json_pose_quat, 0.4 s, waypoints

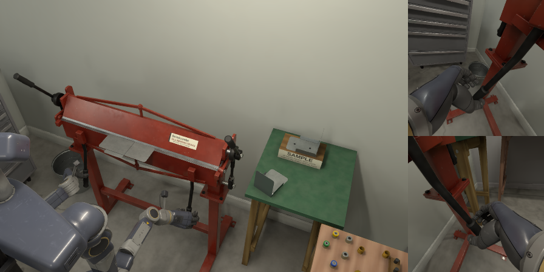R 556 -285 549, 71 9 -70, 10 -100 -3, 40, tips 15 19 124, 21 74 125, 4 75 125, -12 74 122, -28 76 109. L 531 292 572, 73 -7 -68, -6 -100 3, 40, tips 15 -19 124, 21 -74 126, 4 -74 126, -12 -75 121, -27 -77 109. Base. Camera -283 -731 1945, 66 29 -69, 41 -91 0
{"right": {"position": [0.556, -0.285, 0.549], "rotation": [0.032, -0.920, -0.039, -0.389], "gripper": 0.040, "thumb": [0.015, 0.019, 0.124], "index": [0.021, 0.074, 0.125], "middle": [0.004, 0.075, 0.125], "ring": [-0.012, 0.074, 0.122], "little": [-0.028, 0.076, 0.109]}, "left": {"position": [0.531, 0.292, 0.572], "rotation": [0.027, 0.917, -0.024, 0.398], "gripper": 0.040, "thumb": [0.015, -0.019, 0.124], "index": [0.021, -0.074, 0.126], "middle": [0.004, -0.074, 0.126], "ring": [-0.012, -0.075, 0.121], "little": [-0.027, -0.077, 0.109]}, "base": [0.000, 0.000, 0.000]}

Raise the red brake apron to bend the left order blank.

{"right": {"position": [0.566, -0.284, 0.539], "rotation": [0.032, -0.920, -0.038, -0.388], "thumb": [0.015, 0.020, 0.124], "middle": [0.005, 0.075, 0.125]}, "left": {"position": [0.559, 0.287, 0.540], "rotation": [0.026, 0.919, -0.026, 0.393], "middle": [0.004, -0.073, 0.125], "ring": [-0.012, -0.076, 0.121]}}
